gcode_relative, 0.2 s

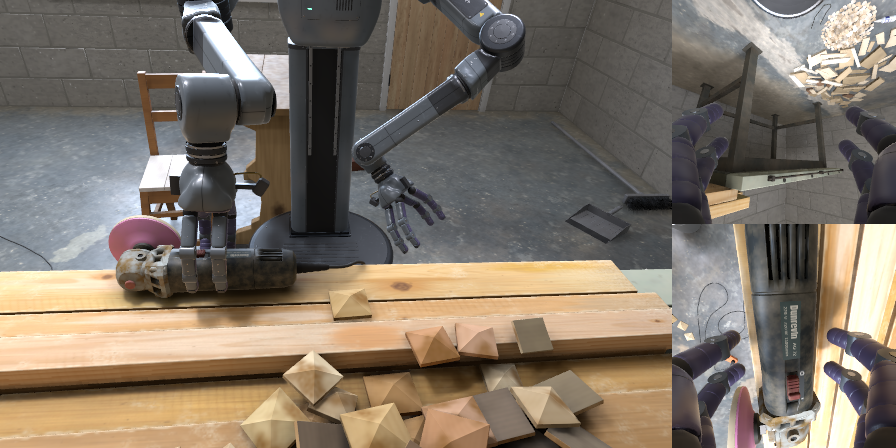R 892 -241 912, 19 -4 -98, 98 0 19, 98, tips 22 -59 176, 22 59 176, -22 59 176, -22 -59 176. L 484 247 678, 47 57 -67, -77 63 0, 140, tips 23 80 176, 22 -80 176, -22 -79 176, -22 80 176. Camera 1504 -103 1420, -82 9 -57, 8 100 4

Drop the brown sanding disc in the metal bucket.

T1 G91 G1 X-1.5 Y-0.2 Z8.8 A0.1 B-1.7 C-0.1 S99.3
T2 G91 G1 X0.0 Y-0.1 Z0.0 A0.0 B0.0 C0.0 S139.4
